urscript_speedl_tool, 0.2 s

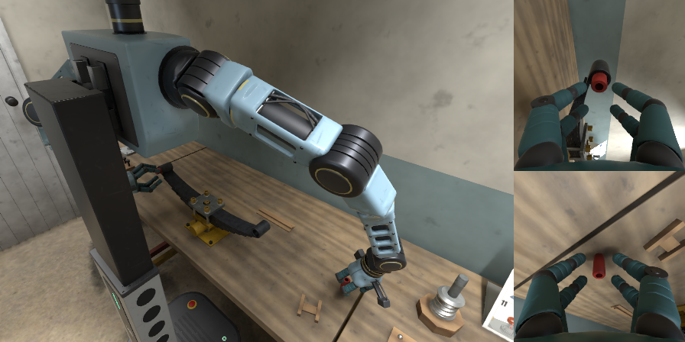R 290 675 474, -7 96 29, -97 -1 -23, 35, tips 19 -26 131, 19 26 131, -19 26 131, -19 -26 131. L -393 570 884, 77 1 64, 1 -100 1, 33, tips 19 24 131, 19 -25 131, -19 -24 131, -19 24 131. Base. Camera 740, 1 52 85, 100 -2 0

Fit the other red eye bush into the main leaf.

speedl(in_tool([0.000, 0.000, 0.000, 0.00, 0.00, 0.00]), a=5) # right
rq_move(175) # right
set_thumb([0.000, 0.000, 0.000]) # right
set_index([0.000, 0.000, 0.000]) # right
set_middle([0.000, 0.000, 0.000]) # right
set_ring([0.000, 0.000, 0.000]) # right
speedl(in_tool([-0.003, 0.002, -0.034, 0.00, 0.00, 0.00]), a=5) # left
rq_move(179) # left
set_thumb([0.000, 0.000, 0.000]) # left
set_index([0.000, 0.000, 0.000]) # left
set_middle([0.000, 0.000, 0.000]) # left
set_ring([0.000, 0.000, 0.000]) # left
set_base([0.000, 0.000, 0.00])
